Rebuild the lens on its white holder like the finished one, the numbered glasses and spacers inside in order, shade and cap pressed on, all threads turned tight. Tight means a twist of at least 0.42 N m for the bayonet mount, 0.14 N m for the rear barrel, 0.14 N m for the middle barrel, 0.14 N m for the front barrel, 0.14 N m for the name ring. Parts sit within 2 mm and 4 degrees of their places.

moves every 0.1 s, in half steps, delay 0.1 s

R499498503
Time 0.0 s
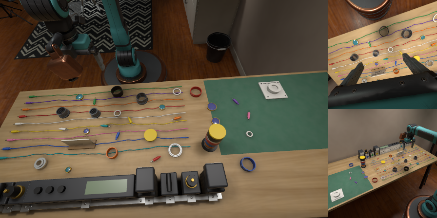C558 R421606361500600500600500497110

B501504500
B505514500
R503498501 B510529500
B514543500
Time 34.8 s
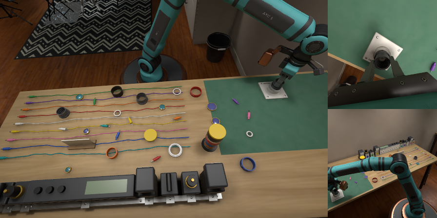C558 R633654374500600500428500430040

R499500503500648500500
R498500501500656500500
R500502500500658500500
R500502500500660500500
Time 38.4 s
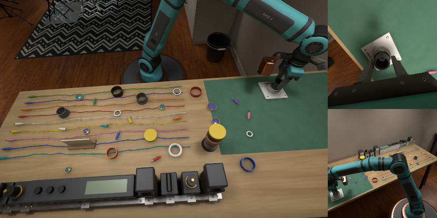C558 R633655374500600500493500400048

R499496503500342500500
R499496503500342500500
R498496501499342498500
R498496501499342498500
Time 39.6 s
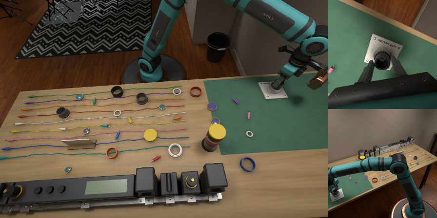C558 R633655374500600500573500568048

R498498501500342500500
R498496501500340500500
R496496502500340500500
R496496502500340500500
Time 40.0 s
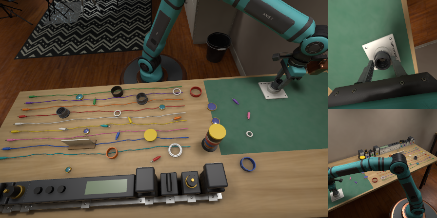C558 R633655374500600499499501600048

R498498501500340500500
R499498503500340500500
R499498503501340502500
R499496503501342502500
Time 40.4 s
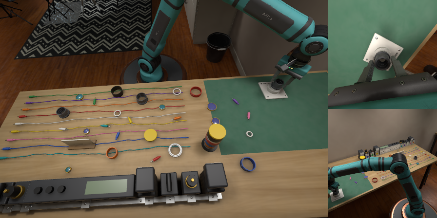C558 R633655374500600499425501566048

R498496501501342502500
R498496501500342500500
R498496501500340500500
R498496501500348500500
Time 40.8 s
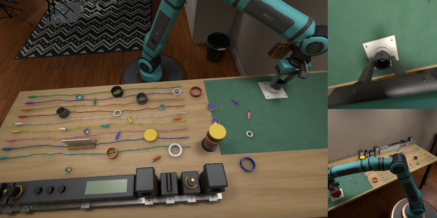C558 R633655374500600500401500489048

R499498503500386500500
hold
hold
R498496501500490500500
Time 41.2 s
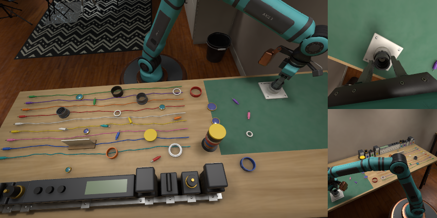C558 R633655374500600500429500429048

hold
hold
hold
R499496503500546500488
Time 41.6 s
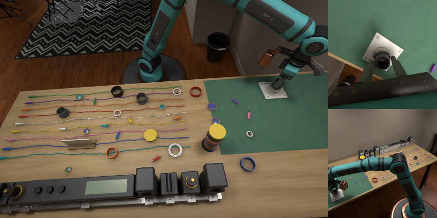C558 R633655374500600500432500426048

R497498504500594500500
R497498504500634500500
R496498502500652500500
R496498502500656500500
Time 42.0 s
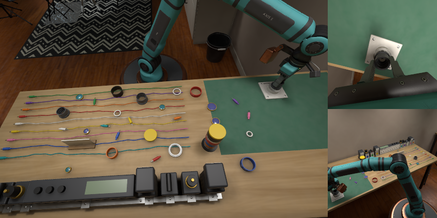C558 R633655374500600500411500454040

R496498502500658500500
R498498501500660500500
R498498501500660500500
R498498501500660500500
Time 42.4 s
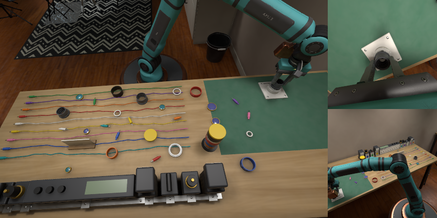C558 R633655374500600500406500534040

R498498501500660500500
R498498501500660500500
R498498501500660500500
R498498501500658500500
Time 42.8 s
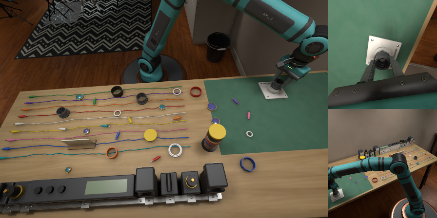C558 R633655374500600500463500593040

R498498501500658500500
R498498501500660500500
R498498501500660500500
R498498501500660500500
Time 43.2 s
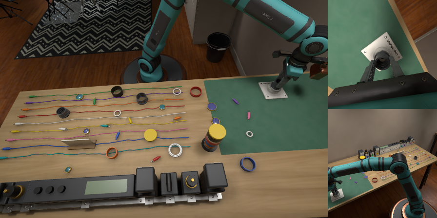C558 R633655374500600500544500590040

R498498501500660500500
R498498501500660500500
R498498501500660500500
R498498501500660500500
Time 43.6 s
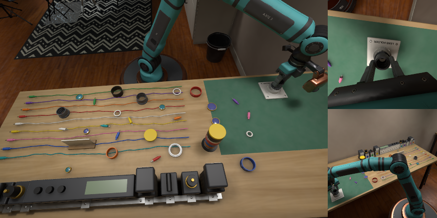C558 R633655374500600500596500527040

R498498501500658500500
R498498501500658500500
R498498501500658500500
R498498501500660500500
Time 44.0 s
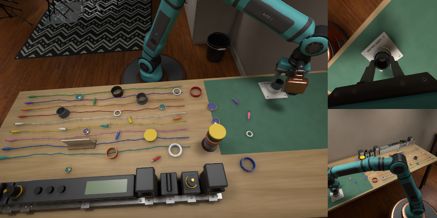C558 R633655374500600500585500447040

R498498501500660500500
R498498501500660500500
R496498502500652500500
R496498502500614500500
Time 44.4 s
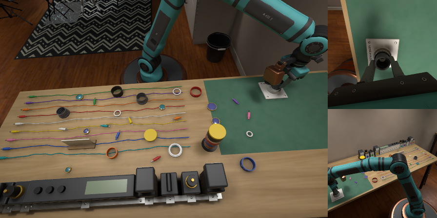C558 R633655374500600500517500402040

hold
hold
hold
hold
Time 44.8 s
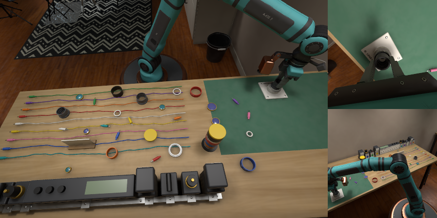C558 R633655374500600500469500405040

hold
R498496501
hold
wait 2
R496496502500454500510
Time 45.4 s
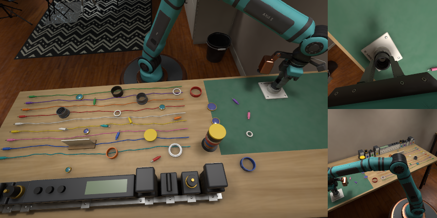C558 R633655374500600500468500405040

R496498502500406500508
R496498502500366500500
R499498503500350500500
R499496503500344500500
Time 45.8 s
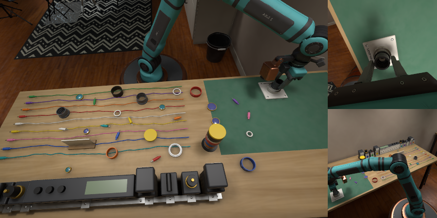C558 R633655374500600500513500401048

R499496503500342500500
R498496501499340498500
R498496501499340498500
R498496501499340498500
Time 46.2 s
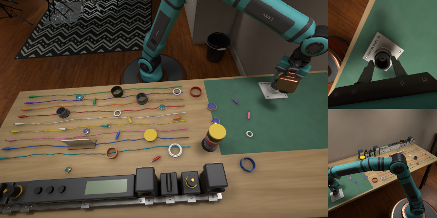C558 R633655374500600500582500442048

R496496502499342498500
R497498504499342498500
R499498503499342498500
R499498503500340500500
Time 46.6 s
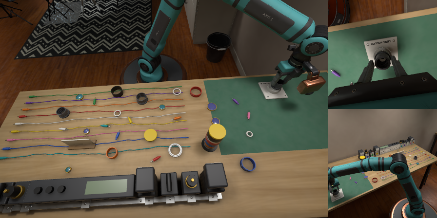C558 R633655374500600500598500522048

R498496501500340500500
R498496501500340500500
R498496501500342500500
R498496501500342500500
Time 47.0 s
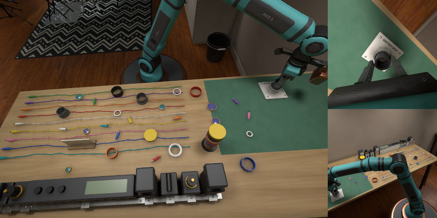C558 R633655374500600500549500587048

R498498501500340500500
R498498501502340499500
R498496501502340499500
R498496501502342499500
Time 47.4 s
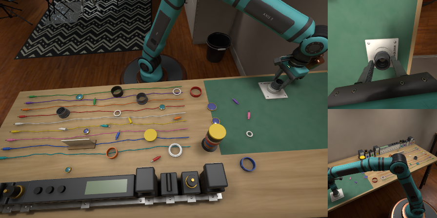C558 R633655374500600500468500595048

R499496503500342500500
R499496503500342500500
R499498503500340500500
R498498501500340500500
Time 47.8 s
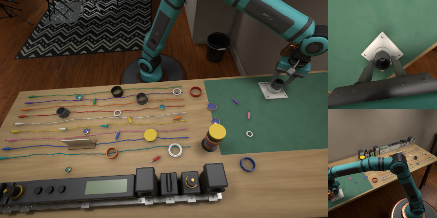C558 R633655374500600500408500540048

R498498501500340500500
R496496502500340500500
R496496502500348500500
R498496501500388500500
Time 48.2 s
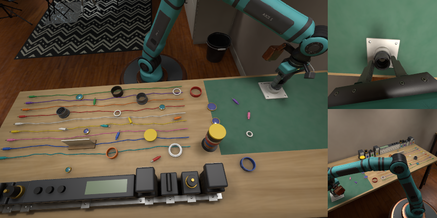C558 R633655374500600500409500459048

R499496503500434500500
hold
hold
hold
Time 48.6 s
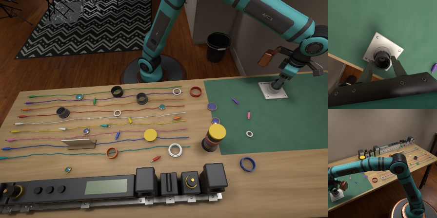C558 R633655374500600500431500427048

hold
R498498501498546501488
R498498501500592500500
R498498501500632500500
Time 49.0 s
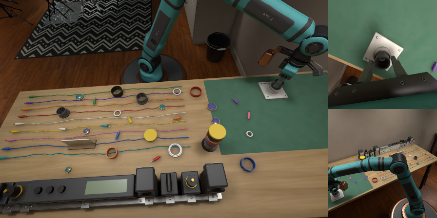C558 R633655374500600500425500433040

R498498501500650500500
R498498501500656500500
R498498501500660500500
R498498501500660500500
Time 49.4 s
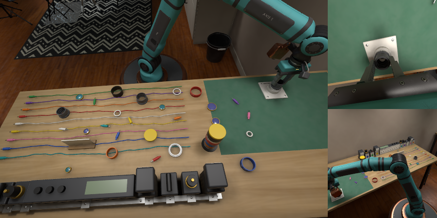C558 R633655374500600500400500504040

R498498501500660500500
R496498502500660500500
R496498502500660500500
R496498502500660500500
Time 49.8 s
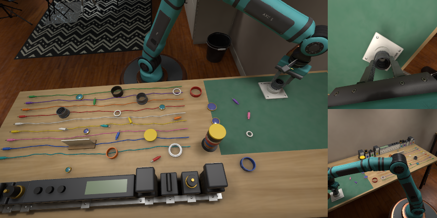C558 R633655374500600500436500577040

R496498502500660500500
R496498502500658500500
R496498502500658500500
R496498502500658500500
